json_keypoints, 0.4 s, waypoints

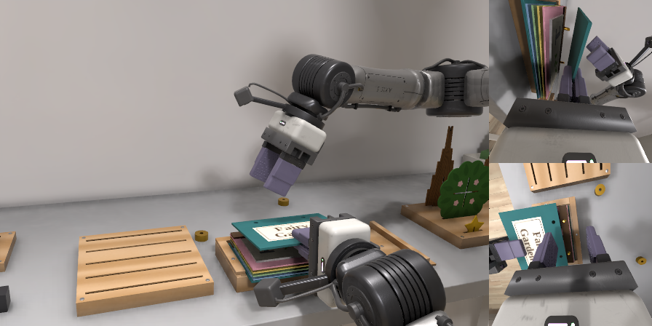R 501 -128 129, 27 38 -88, 81 -59 0, 50. L 398 -62 83, 80 -58 -13, 10 -8 99, 2. Base. Camera 181 430 343, 53 -80 -28, -83 -56 4
{"right": {"points": [468.3, -173.3, 235.6, 472.6, -107.3, 129.5, 529.5, -148.5, 129.4]}, "left": {"points": [302.0, 7.9, 98.3, 399.3, -63.1, 94.2, 397.0, -61.4, 72.2]}, "base": [0.0, 0.0, 0.000]}

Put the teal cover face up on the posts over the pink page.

{"right": {"points": [468.3, -173.3, 235.6, 472.5, -107.3, 129.5, 529.5, -148.4, 129.4]}, "left": {"points": [307.4, 5.9, 98.3, 403.9, -65.9, 92.1, 401.8, -64.3, 72.3]}, "base": [0.1, -0.1, 0.000]}
